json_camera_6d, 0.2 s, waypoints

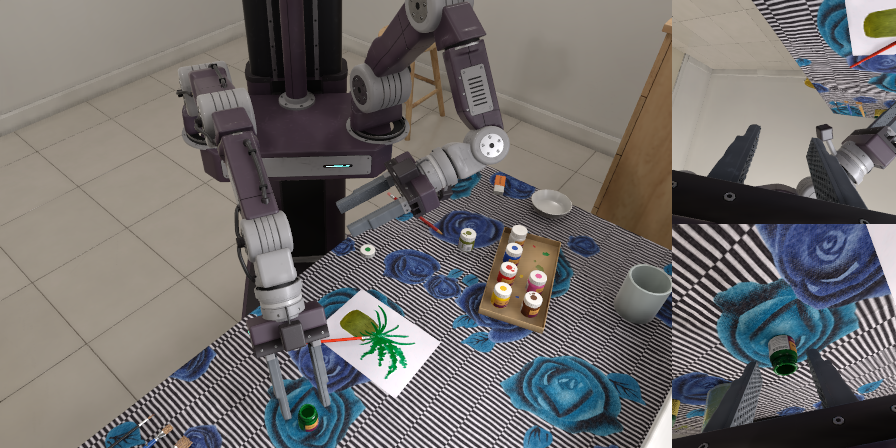R -47 271 822, 20 97 14, 94 -23 25, 50. L 24 -13 937, -88 47 5, 30 65 -70, 52. Camera 803, 0 -73 -68
{"right": {"position": [-0.047, 0.271, 0.822], "rotation": [-0.273, -0.081, 0.959, 0.940, -0.234, 0.248], "gripper": 0.050}, "left": {"position": [0.024, -0.013, 0.937], "rotation": [0.361, 0.601, 0.713, 0.300, 0.649, -0.699], "gripper": 0.052}}

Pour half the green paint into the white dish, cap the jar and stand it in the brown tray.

{"right": {"position": [-0.043, 0.285, 0.824], "rotation": [-0.272, -0.085, 0.959, 0.940, -0.237, 0.246], "gripper": 0.049}, "left": {"position": [0.025, -0.013, 0.936], "rotation": [0.363, 0.594, 0.718, 0.298, 0.656, -0.694], "gripper": 0.052}}
